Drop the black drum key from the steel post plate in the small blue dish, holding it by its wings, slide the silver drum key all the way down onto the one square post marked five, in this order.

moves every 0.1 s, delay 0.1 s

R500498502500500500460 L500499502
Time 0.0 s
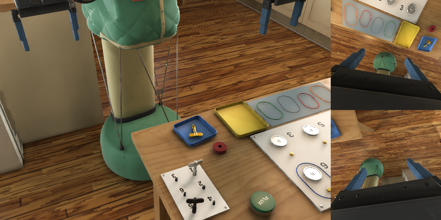C538 R430583426500600500412500452110e317555476 L583590463500600500412500452110e651552569

R505501497500501500460
R513505491500502500460e514491486
R523510483500503500465e522486479
R531515476500504500500e529478475 L501499501
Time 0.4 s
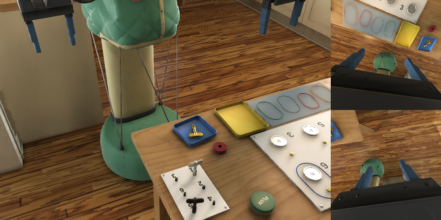C538 R434585423500600500412500453070e319553473 L582590464500600500412500452110e651552569

R536517471499505500500e535474472
R538518470499506500500e539474471
R538518470499505500500e541477471
R539518469499505499500e544481470 L500498502
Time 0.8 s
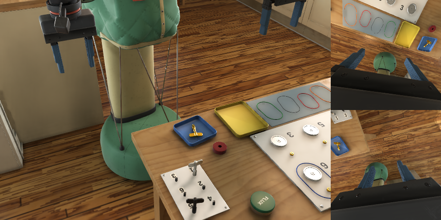C538 R449593410499600500408500460060e332544463 L583590463500600500412500452110e651552569

R539518469499506499500e547482470
R539519469500506500500e550485470
R539519469500506500500e550490471
R539519469499506499500e550494473
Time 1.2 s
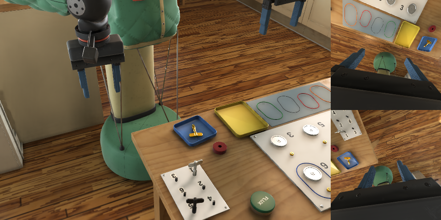C538 R465602396499600501405499468060e349536452 L583590463500600500412500452110e650552569

R539518468499505499500e551496474
R538517469499505500500e549509472
R538517469499506500500e549519471
R538519469499506499500e551517474
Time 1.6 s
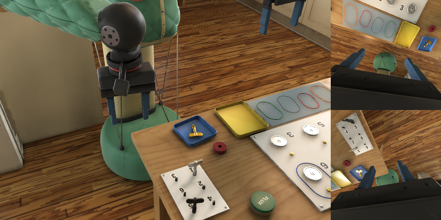C538 R482611382499600501403500476060e369536442 L583590463500600500412500452110e650552569

R538518469499505499500e554511478
R539517469499505500500e557510480
R539517469499506500500e557513482
R539518469499506500500e560516483
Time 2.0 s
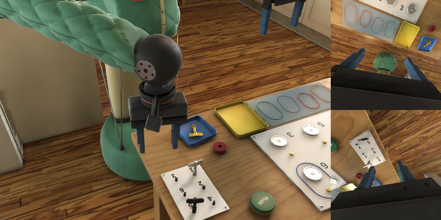C538 R498620368499600501401500484060e388540433 L583590463500600500412500452110e650552569

R536519471499505500500e557518486
R531518474499505499500
R524518480499504499500
R516519486499503500500
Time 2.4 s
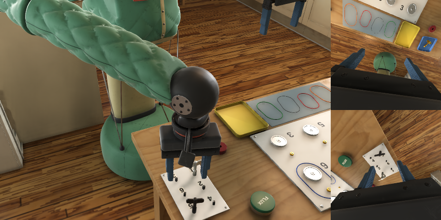C538 R513628356500600501400500491060e408546428 L583590463500600500412500452110e650552569

R508516493499502500500
R503513498
R500508500
hold
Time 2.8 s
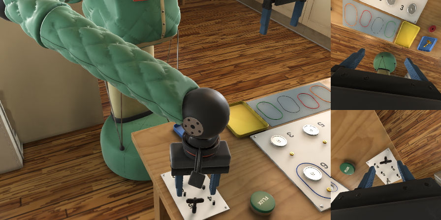C538 R517636353500600501400500493060e415551426 L583590464500600500412500452110e651552569

R499499501499501500500
hold
hold
R500498501
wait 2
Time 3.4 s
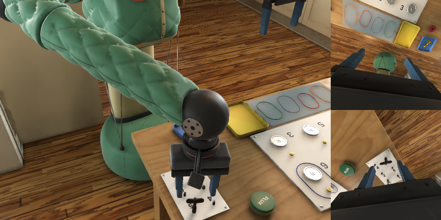C538 R517636353500600500400500494060e415551426 L583590463500600500412500452110e651552569

R499497502
R499496502
hold
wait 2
R500507502
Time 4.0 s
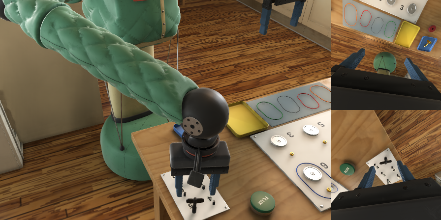C538 R517636353500600500400500494060e415551426 L583590463500600500412500452110e650552569

R501515503
R501520503
R500518502e513514497
R499514502e513512497
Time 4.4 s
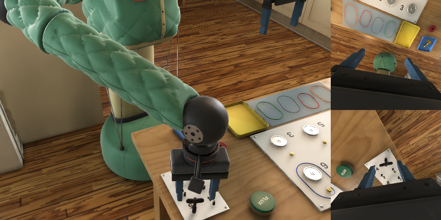C538 R517642354500600500400500494060e416554426 L583590463500600500412500452110e651552569

R500509502
R500503501
hold
hold
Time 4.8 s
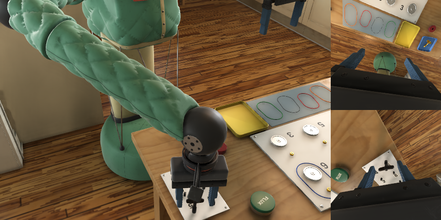C538 R517647354500600500400500494060e417555425 L583590463500600500412500452110e650552569

hold
R499499501500500500460
R499499501500500500460
R500498501500500500460
R500498501500500500460
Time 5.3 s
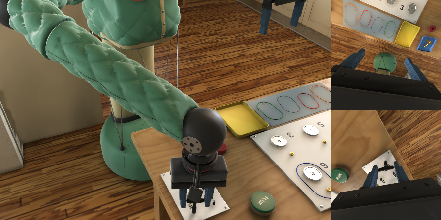C538 R517647354500600500400500494043e416555425 L583590463500600500412500452110e650552569

R500498502500500500490
R500498502500500500490
R500498501500500500490
hold
R499495501
R499491501
R499486501
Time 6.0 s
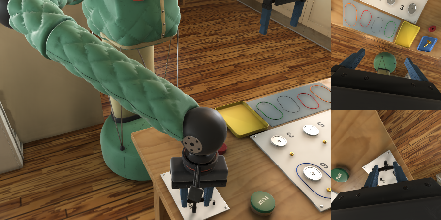C538 R517646354500600500400500494039e417555425 L583590463500600500412500452110e651552569

R500481501
R500480501
R499482501
R499488501
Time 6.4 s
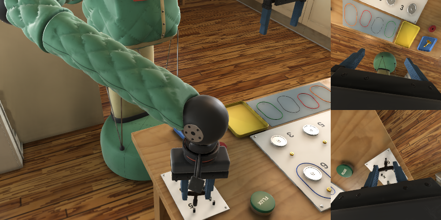C538 R517639354500600500400500494039e416553426 L583590463500600500412500452110e651552569

R500494501
hold
hold
hold
R499488508502502499500
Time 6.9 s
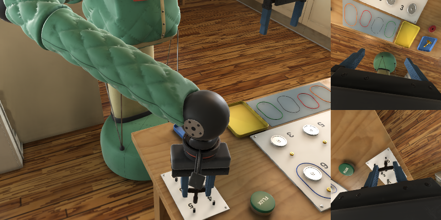C538 R517637354500600500400500494039e415552426 L583590463500600500412500452110e650552569

R499479517504506498500e502495501
R499479533506509498500
R500486548508511498500
R499493556509512498500
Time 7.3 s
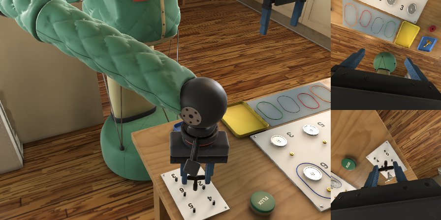C538 R517632361502600505400502502039e411548427 L583590463500600500412500452110e650552569

R499497559510513497500e484501501
R500499560510513497500e484501502
R500498560510513497500e484502502
R500498561510513497500e484503502
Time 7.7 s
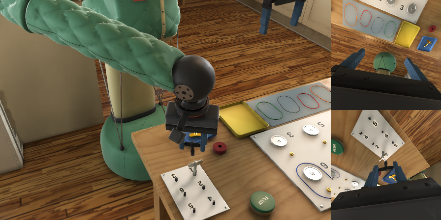C538 R517630385508598517402504521039e400545429 L583590463500600500412500452110e651552569

R500498560510513497500
R500498561510514497500
R500498558510513498500e486505502
R500503554510512498500e490506501
